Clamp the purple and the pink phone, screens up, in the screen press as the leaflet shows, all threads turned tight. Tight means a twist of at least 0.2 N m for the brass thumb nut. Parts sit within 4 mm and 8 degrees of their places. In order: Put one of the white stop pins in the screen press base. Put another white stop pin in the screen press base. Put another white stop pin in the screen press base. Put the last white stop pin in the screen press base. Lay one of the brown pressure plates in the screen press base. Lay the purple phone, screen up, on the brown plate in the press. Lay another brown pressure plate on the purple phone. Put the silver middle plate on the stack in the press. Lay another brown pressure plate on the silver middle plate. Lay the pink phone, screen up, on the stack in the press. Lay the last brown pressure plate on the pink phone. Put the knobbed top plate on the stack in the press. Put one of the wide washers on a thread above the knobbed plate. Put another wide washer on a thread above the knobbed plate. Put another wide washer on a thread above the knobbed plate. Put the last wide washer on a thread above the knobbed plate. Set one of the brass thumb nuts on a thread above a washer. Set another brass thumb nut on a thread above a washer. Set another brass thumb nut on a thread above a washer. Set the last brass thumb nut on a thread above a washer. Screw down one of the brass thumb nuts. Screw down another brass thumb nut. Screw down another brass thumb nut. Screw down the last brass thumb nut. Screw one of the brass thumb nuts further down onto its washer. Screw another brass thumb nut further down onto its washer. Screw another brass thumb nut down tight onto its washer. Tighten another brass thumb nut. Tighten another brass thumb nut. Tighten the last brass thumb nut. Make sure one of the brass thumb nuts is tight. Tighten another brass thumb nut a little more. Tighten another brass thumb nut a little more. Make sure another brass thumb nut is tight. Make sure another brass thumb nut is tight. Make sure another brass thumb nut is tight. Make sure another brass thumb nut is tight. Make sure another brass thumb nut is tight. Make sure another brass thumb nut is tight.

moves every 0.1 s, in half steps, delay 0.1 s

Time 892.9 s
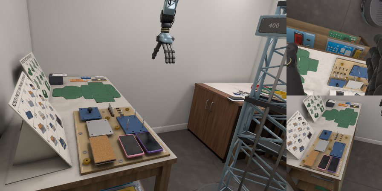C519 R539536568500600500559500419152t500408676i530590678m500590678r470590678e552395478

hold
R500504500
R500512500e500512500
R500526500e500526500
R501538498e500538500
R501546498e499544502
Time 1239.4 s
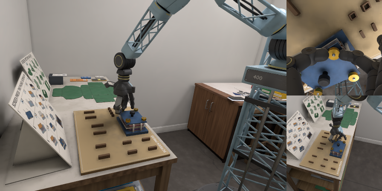C519 R481601467500600500530500595017t500478657i530596676m500518659r470598675e547448421

R500500500500522500500
hold
hold
hold
R500500500500516500500
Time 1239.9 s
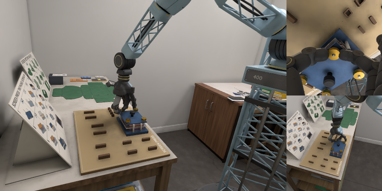C519 R481601467500600500542500591017t500478657i530595676m500518659r470596676e546449419

R500500500500534500500
R500498500500542500500
R500500500500538500500e500514476
R501500498500524500500
hold
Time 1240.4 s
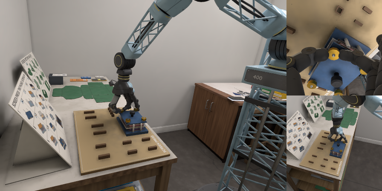C519 R481601467500600500566500575017t500478657i530595676m500518659r470602673e546451414

hold
R500498500t500511495m500483491r500495503
Rt500504499m500494498r500498501
R500496500t500499500m500499500r500500499
Rm500500499r500499500
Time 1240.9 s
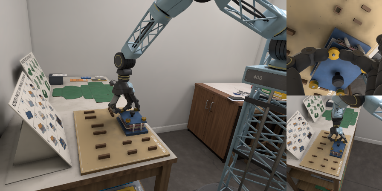C519 R481601467500600500567500574019t500477658i530595676m500519660r470602673e546451414

Rt500499499m500500499r500499500
Rm500500499
Rt500497499m500502499
Rt500494500i500510495m500507500r500504498
Rt500493501i500517490m500508500r500513493
Rt500497501i500517490m500505501r500516490
R500486500i500516489r500517488
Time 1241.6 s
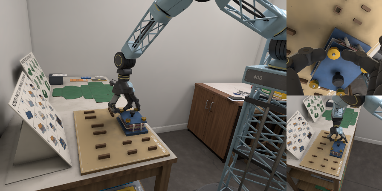C519 R481600467499600500567500574033t500470657i530606671m500527660r470610668e547451414

R503468500t500501500i500514489r500511491
R516458506i500511491r500507494
R534458513r500504497
R550472519498498499500
R560490522
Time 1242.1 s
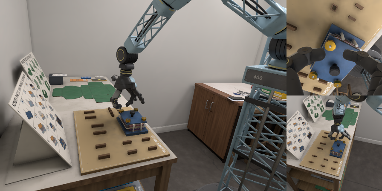C519 R486592469499600500567501574033t500471657i530623658m500527660r470625657e551441415

R563502525501498498500i500501499
R560506525501498498500
R545512518
R525522511
R509520502
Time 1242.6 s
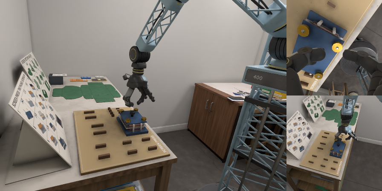C519 R500593474499600500566500575033t500471657i530624657m500527660r470625657e552436419

hold
hold
hold
R500514503500502500500
R499526504
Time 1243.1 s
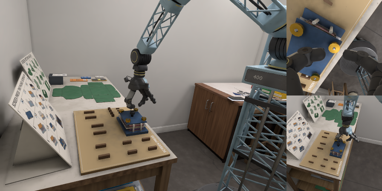C519 R501596474500600500566500575033t500471657i530625657m500527660r470625657e551438420

R500528503500502500500
R498520499
R500510497
hold
hold
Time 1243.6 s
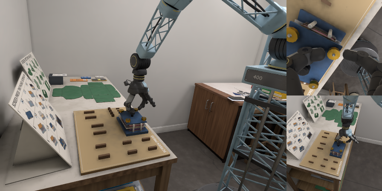C519 R501601475500600500567500574033t500471657i530625657m500527660r470625657e549441421

Rt500501501m500498500
Rt500505501m500494500
Rt500508500m500491500
Rt500511500m500489500
Rt500507500m500495500
Rt500500498i500499501m500495497
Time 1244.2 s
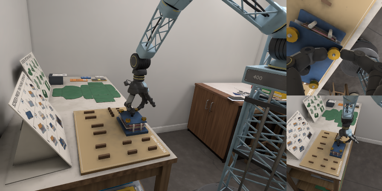C519 R501601475500600500567500574021t500476659i530625657m500521661r470625657e549441421

R502502501t500505495i500495504m500486491r500496503
Rt500511492i500493506m500477486r500492506
R500500500500502500500t500513492i500492506m500477486r500492506
R500498500500508500500t500515493i500492506m500476487r500492506
R500498500500514500500t500515493i500492506r500492506
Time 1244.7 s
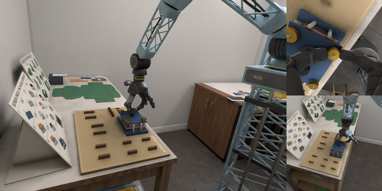C519 R501601475500600500568500573019t500476657i530617663m500519659r470617663e549442421

R500498500500522500500i500492505r500492505
R500498500500528500500i500492505r500492505
R499498502500532500500i500492505r500492505
R499498502500530500500i500492505r500492505
R500498500500518500500i500492504r500492505
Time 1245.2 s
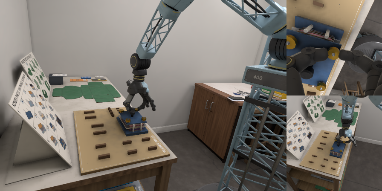C519 R501601475500600500583500555017t500477658i530606670m500518659r470605671e549443418

Rt500514492i500492504r500491504
Ri500493504
hold
R500498500500502500500
R500498500500516500500
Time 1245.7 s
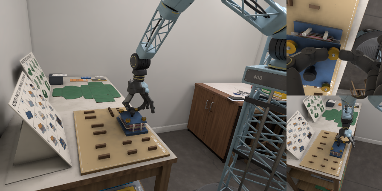C519 R501601475500600500586500551017t500477657i530596676m500518659r470595676e549444417

R500498500499532502500
R500498500499540502500e498512480
R500498500500538500500
R500498500500524500500
hold
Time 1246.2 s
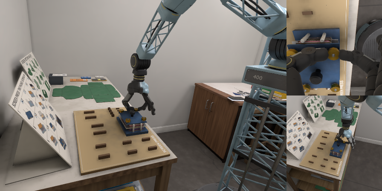C519 R501601475500600500596500527017t500477657i530595676m500518659r470595676e549446413

hold
hold
R500498500500516500500
R500498500500534500500
R500498500500540500500
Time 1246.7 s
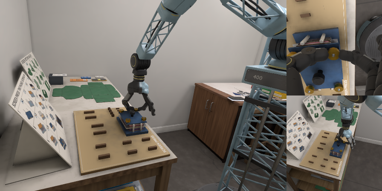C519 R501601475500600500598500519017t500477657i530595676m500518659r470595676e549447413

R500498500500538500500
R500498500500524500500
hold
hold
R500498500500518500500
